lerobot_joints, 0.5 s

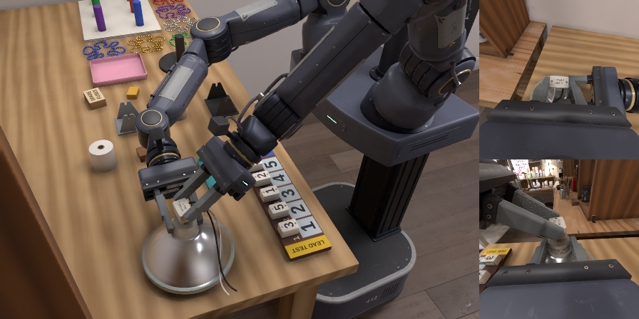R joints 2 101 65 42 -13 42 -91, 625 238 103, 5 97 -24, 100 -5 0, 44. L joints 3 37 -1 109 -155 25 -41, 618 243 149, 80 5 -59, 4 -100 -3, 37. Torso joints 533. Camera 740 721 697, -31 -67 -67, -91 42 1
{"right_j1.pos": 2.3, "right_j2.pos": 100.9, "right_j3.pos": 65.1, "right_j4.pos": 41.8, "right_j5.pos": -12.6, "right_j6.pos": 41.6, "right_j7.pos": -91.5, "right_grip.pos": 40, "left_j1.pos": 3.2, "left_j2.pos": 37.3, "left_j3.pos": -1.4, "left_j4.pos": 109.1, "left_j5.pos": -154.6, "left_j6.pos": 25.2, "left_j7.pos": -41.3, "left_grip.pos": 34, "t1.pos": 532.9}

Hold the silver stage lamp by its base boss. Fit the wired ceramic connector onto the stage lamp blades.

{"right_j1.pos": 2.2, "right_j2.pos": 100.9, "right_j3.pos": 65.1, "right_j4.pos": 41.6, "right_j5.pos": -12.6, "right_j6.pos": 41.8, "right_j7.pos": -91.4, "right_grip.pos": 31, "left_j1.pos": 4.5, "left_j2.pos": 38.7, "left_j3.pos": -0.5, "left_j4.pos": 109.1, "left_j5.pos": -156.1, "left_j6.pos": 26.6, "left_j7.pos": -40.4, "left_grip.pos": 25, "t1.pos": 532.8}
